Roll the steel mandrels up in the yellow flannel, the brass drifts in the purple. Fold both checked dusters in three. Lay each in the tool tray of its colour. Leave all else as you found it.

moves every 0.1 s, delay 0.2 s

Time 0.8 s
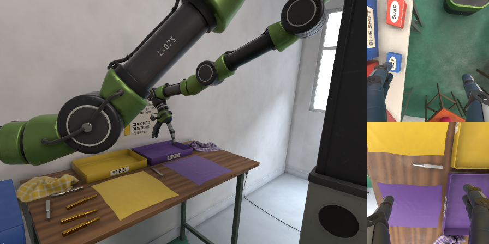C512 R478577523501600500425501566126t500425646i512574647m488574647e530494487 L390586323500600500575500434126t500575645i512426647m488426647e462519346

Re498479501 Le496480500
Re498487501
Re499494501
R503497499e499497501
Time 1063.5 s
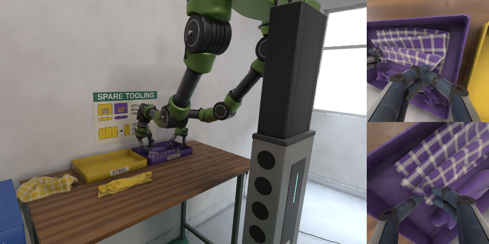C512 R492618597470595491408469477012t500485645i512514647m488516646e559544544 L452609563528593525429538441000t500502644i512494648m488501646e492544484

R503501497499500501500t500505500i500495500m500495500
R503501499499500502500t500505500i500495500m500495500
R504501499t500505500i500495500m500495500
Rt500505500i500495500m500495500
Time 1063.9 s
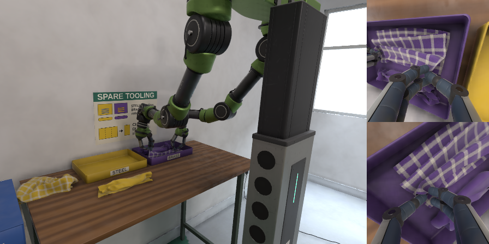C512 R492619596469594489408467477000t500492645i512507647m488509647e560545544 L452609563528593525429538441000t500502644i512494648m488501646e492544484

Rt500505500i500494500m500495500
Rt500505500m500495500
Rm500495500
Rt500506497i500493497m500496498
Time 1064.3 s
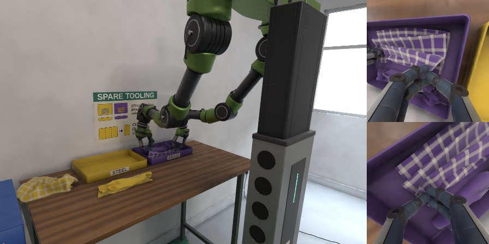C512 R493619596468594489409466477000t500495647i512505648m488505647e561545544 L452609563528593525429538441000t500502644i512494648m488501646e492544484

Rt500516492i500485493m500488495
Rt500524485i500478488m500482490
Rt500525484i500477487m500480489
hold
hold
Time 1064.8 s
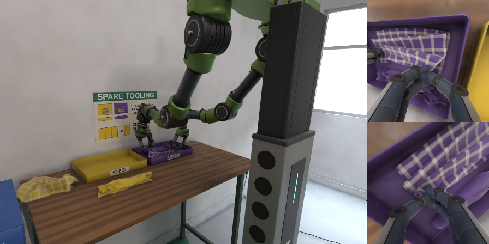C512 R493619596468594489409466477000t500500644i512501647m488502646e561545544 L452609563528593525429538441000t500502644i512494648m488501646e492544484

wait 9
R501498500i500481489m500483490
R500496501501499499500t500511492i500490493m500491494
R499495502502498498500t500493499i500507499m500507499
R498494503503498498500t500481501i500516500m500517500
R499494502504498498500t500480502i500514500m500518501
R499493503504498498500i500515502
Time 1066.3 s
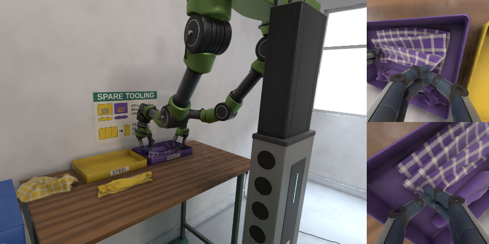C512 R493618597469595490408468476000t500497643i512504645m488505645e560545544 L452609563528593525429538441000t500502644i512494648m488501646e492544484

R499493503504497497500i500509501
R499493503503497497500
R499494503503497497500
R498494502503498498500
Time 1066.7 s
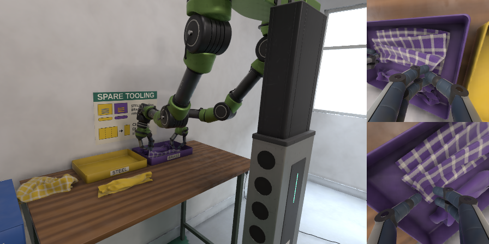C512 R492616598472596493408471472024t500479645i512520647m488521646e559544544 L452609563528593525429538441000t500502644i512494648m488501646e492544484

R499494502503498498500
hold
R500497500
hold
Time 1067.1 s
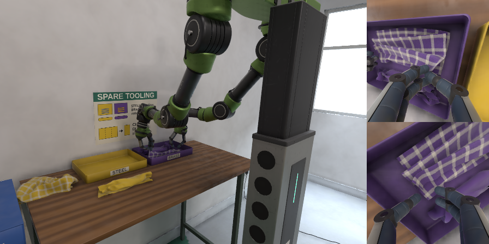C512 R492615599475597495408475469025t500478645i512521647m488521646e558543544 L452609563528593525429538441000t500502644i512494648m488501646e492544484

hold
hold
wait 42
R501498498502496500500i500499500m500499501
R501497497503492500500t500502500i500497500m500499500
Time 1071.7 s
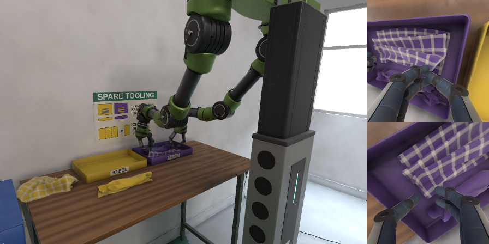C512 R491615599475597496408475469025t500478645i512521647m488521646e557543544 L452609563528593525429538441000t500502644i512494648m488501646e492544484

R500496495504485499500t500501500i500499500
R500495494505480499500m500499500
R500494493506477499500t500499500
R500495493506475499500
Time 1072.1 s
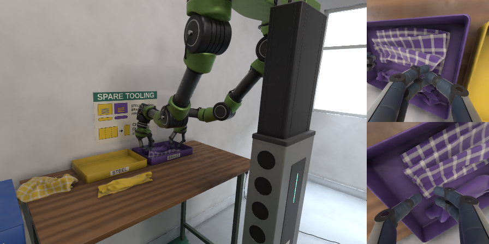C512 R491614598476597496413477456023t500480645i512520647m488520646e559545542 L452609563528593525429538441000t500502644i512494648m488501646e492544484

R500494493506475499500
R501496493506475498500
R501496493506476498500
R501497493505476498500
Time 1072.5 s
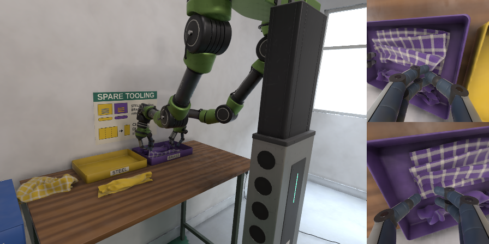C512 R491612596479598496428482433024t500479645i512520647m488520647e562548538 L452609563528593525429538441000t500502644i512494648m488501646e492544484

R501497493505476499500
R501497493505476499500
R501498493505476499500
R501498493506476498500
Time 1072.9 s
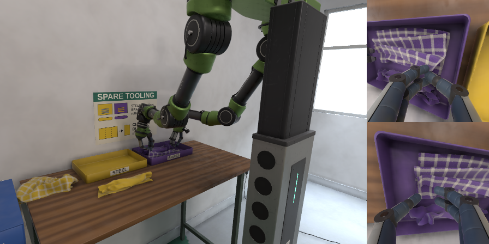C512 R491612594482598496451488414024t500479645i512520647m488520647e565551534 L452609563528593525429538441000t500502644i512494648m488501646e492544484

R502499493505476498500
R503499493505476498500
R504500493505476499500
R504500494505476499500
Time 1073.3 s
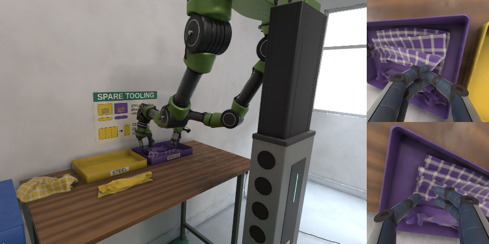C512 R492611592485599497472493404024t500479645i512520647m488520647e568553531 L452609563528593525429538441000t500502644i512494648m488501646e492544484

R504501493504476499500
R504501493504475498500
R504502493504475498500
R503502494504475498500
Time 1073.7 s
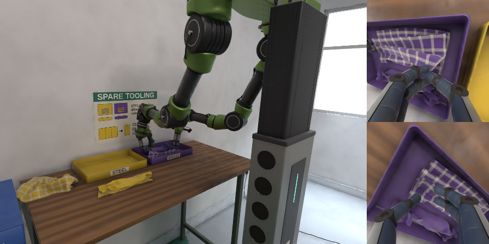C512 R493612590488599498502498400024t500479645i512520647m488520647e573555528 L452609563528593525429538441000t500502644i512494648m488501646e492544484

R503503494504475497500
R502503494504475497500
R501503495505475497500
R500505495505476497500
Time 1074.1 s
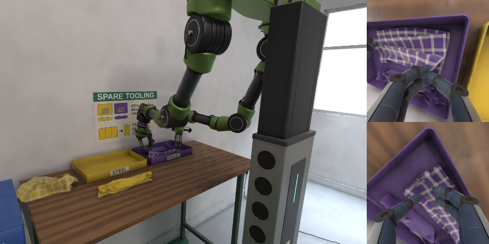C512 R493613589492600499526502403024t500479645i512520647m488520647e576556526 L452609563528593525429538441000t500502644i512494648m488501646e492544484

R499510496504478497500
R499514497504480497500
R499515497503485498500
R499512498502489499500
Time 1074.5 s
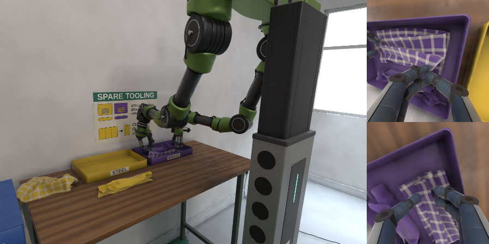C512 R493616587495600502550504413024t500479645i512520647m488520647e578557525 L452609563528593525429538441000t500502644i512494648m488501646e492544484

R500508498
R500504499
R500501499500499500500
hold
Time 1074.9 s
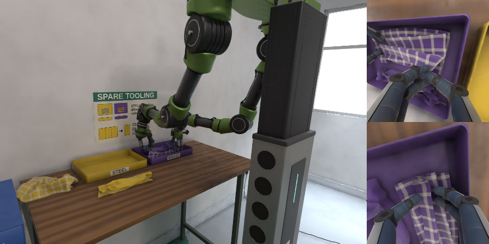C512 R493619587496600504558505419024t500479645i512520647m488520647e578557525 L452609563528593525429538441000t500502644i512494648m488501646e492544484

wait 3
R500498500t500504500i500494500m500495500
R499498501500500499500
R498497502t500504501i500494500m500495500
R498498502499500499500t500504501i500494500m500495500
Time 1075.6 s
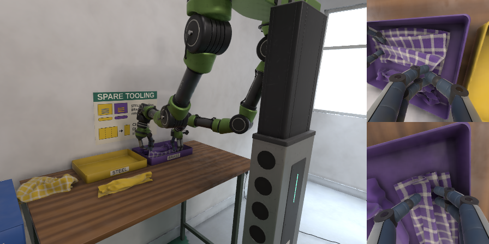C512 R492619587496600503558505419018t500481645i512516647m488517647e578557525 L452609563528593525429538441000t500502644i512494648m488501646e492544484

R498498502t500505500i500494500m500495500
R498498501499500499500t500506500i500494500m500495500
R498498501499500499500t500506500i500494500m500494500
R498498501t500506500i500494500m500494500
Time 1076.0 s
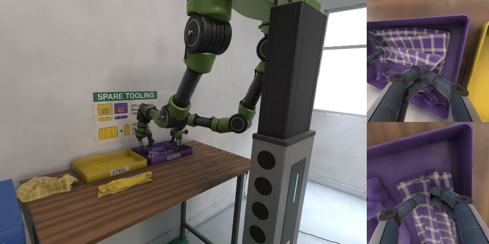C512 R492619588497600503558504419008t500486646i512510647m488512647e576556526 L452609563528593525429538441000t500502644i512494648m488501646e492544484

R498498501499500499500t500506500i500494500m500494500
Rt500506500i500494500m500494500
Rt500506499i500495499m500494499
Rt500507497i500494497m500495498
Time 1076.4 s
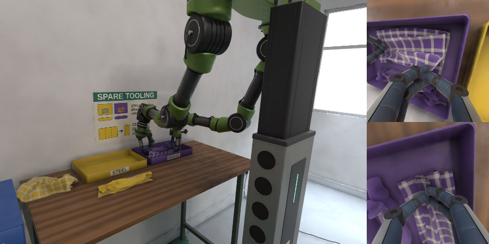C512 R491618588498600502558502419000t500492646i512505648m488506647e575556527 L452609563528593525429538441000t500502644i512494648m488501646e492544484

Rt500517491i500486493m500487493
Rt500525485i500480489m500480489
Rt500527483i500479488m500478488
hold
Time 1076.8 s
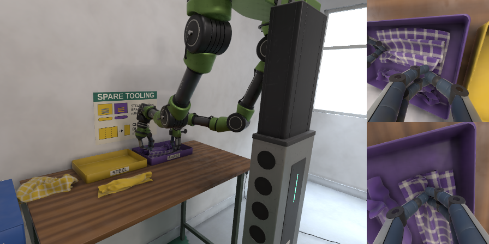C512 R491618589499600501558502419000t500494646i512501647m488505647e575556527 L452609563528593525429538441000t500502644i512494648m488501646e492544484

Rt500524485
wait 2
R501498500500500501500
R500495500500500502500 L500500500
R500492500501500503500 L499500500
R500489500502500504500 L499500500
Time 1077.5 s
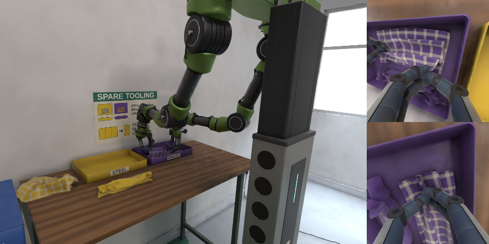C512 R491618589498600501558502419000t500497644i512500646m488505647e575556527 L452609563528593525429538441000t500502644i512494648m488501646e492544484

R500488500502499504500i500482490 L499500500
R500489501502499504500 L499500500
R500490501503500504500 L499501500
R499492502503500504500 L498501500
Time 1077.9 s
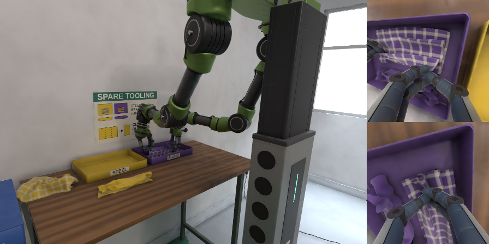C512 R490615589494600503558506419000t500497644i512499646m488505647e577557526 L451610563528593525429538441000t500502644i512494648m488501646e492544485

R499493502503500504500
R499494502503500504500 L499500500
R499496502
R500497501502500502500 L500500500
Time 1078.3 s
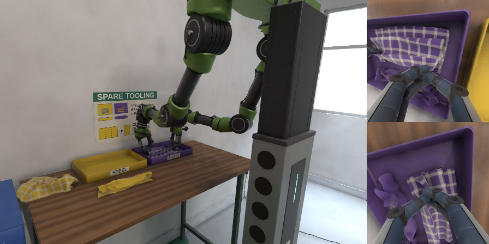C512 R490612590490599506558511419000t500497644i512499646m488505647e579557525 L451610563528593525429538441000t500502644i512494648m488501646e491543485

hold
hold
hold
hold
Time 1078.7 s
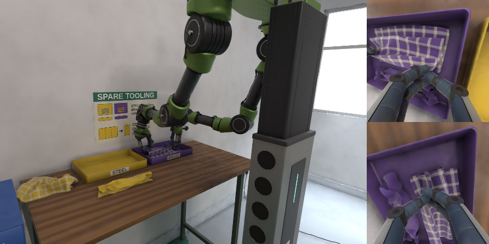C512 R489612590488599508558513420000t500497644i512499646m488505647e579557525 L450610563528593525429538441000t500502644i512494648m488501646e491543485

hold
R499499500501500502500 L499500500
R498500502503500504500 L498501501
R497500504505500505500 L496502502
R496500505507500506500 L495503503
R495500505507500506500 L495504504
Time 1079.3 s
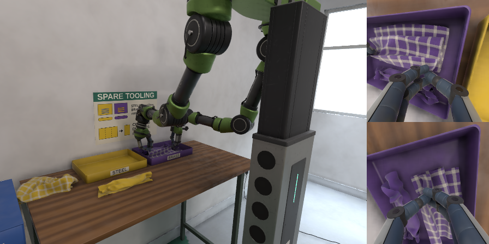C512 R489612591484598511557518420000t500497644i512499646m488505647e580558524 L450611564528593525429538441000t500502644i512494648m488501646e490542486

R495501504506500505500 L495505504
R496502504504500504500 L496507503500500501500
R497503504 L497507502
R497506503500500501500 L498508502499500502500
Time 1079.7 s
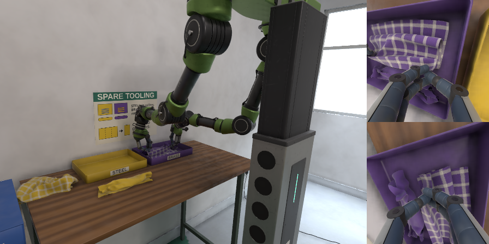C512 R487612593480596517556526421000t500497644i512499646m488505647e581558523 L448613565528593525429538441000t500502644i512494648m488501646e489540488

R498509503499500499500 L499508502
R498510502497500497500 L500508501498500502500
R499510501496500496500 L500508500498500503500
R500508500496500496500 L500506500497500503500
